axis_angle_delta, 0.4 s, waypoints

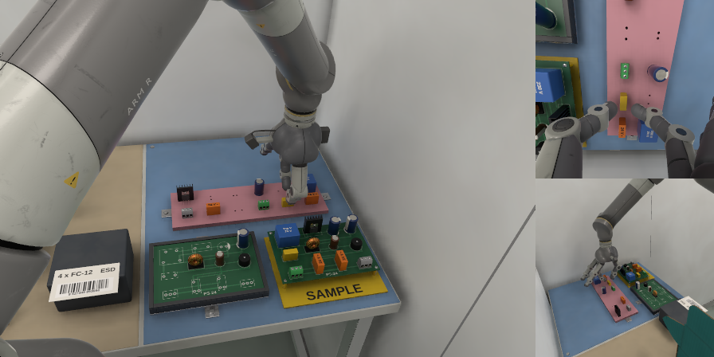R 608 -342 61, 4 1 -100, 99 13 5, 19, tips 0 -23 176, 30 123 158, 0 20 178, -30 124 157. Base. Camera -66 -209 633, 77 -10 -63, -8 -100 6

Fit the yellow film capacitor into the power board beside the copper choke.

position: -0.1 0.0 -0.6; rotation: -0.48 -0.58 0.65 0.4; gripper: 2.1; thumb: 0.0 0.0 0.0; index: 0.0 0.1 -0.1; middle: 0.0 0.2 0.0; ring: 0.0 0.0 0.0
base: 0.0 0.0 0.0
